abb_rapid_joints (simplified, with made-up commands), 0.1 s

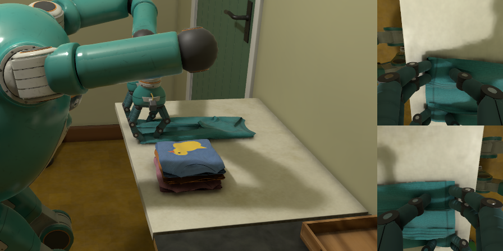R joints 128 45 -93 124 -86 71 104, 360 -14 800, 0 1 -100, -100 -1 0, 27, tips 0 -23 145, 12 21 146, -12 21 147. L joints 117 59 -84 133 -89 79 100, 357 90 800, -1 0 -100, 100 2 -1, 27, tips 0 23 145, 12 -22 147, -12 -21 146. Torso joints 353. Base. Camera 135 -1285 1418, 24 88 -41, 97 -23 6
T_ROB_R: MoveAbsJ [127.9,44.9,-93.1,123.8,-85.8,71.4,104.1], v10, fine, tool0;
T_ROB_R: g_MoveTo 27.3;
T_ROB_R: Set_thumb [0.0,-23.0,145.3];
T_ROB_R: Set_index [11.5,21.4,146.5];
T_ROB_R: Set_middle [-11.5,21.3,146.6];
T_ROB_L: MoveAbsJ [116.6,59.1,-84.3,132.8,-89.4,79.2,100.3], v10, fine, tool0;
T_ROB_L: g_MoveTo 27.1;
T_ROB_L: Set_thumb [0.0,22.8,145.3];
T_ROB_L: Set_index [11.5,-21.5,146.6];
T_ROB_L: Set_middle [-11.5,-21.3,146.4];
Set_torso [352.8];
Set_base [0.0,0.0,0.0];

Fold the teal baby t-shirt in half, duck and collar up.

T_ROB_R: MoveAbsJ [127.7,44.7,-93.4,123.8,-86.3,71.3,104.3], v20, fine, tool0;
T_ROB_R: g_MoveTo 12.2;
T_ROB_R: Set_thumb [0.0,-12.8,142.3];
T_ROB_R: Set_index [11.5,13.8,144.5];
T_ROB_R: Set_middle [-11.5,13.3,144.6];
T_ROB_L: MoveAbsJ [116.4,58.9,-84.6,132.7,-90.0,79.2,100.4], v20, fine, tool0;
T_ROB_L: g_MoveTo 10.0;
T_ROB_L: Set_thumb [0.0,10.7,141.7];
T_ROB_L: Set_index [11.5,-11.9,144.1];
T_ROB_L: Set_middle [-11.5,-12.9,144.3];
Set_base [-0.1,0.1,0.0];
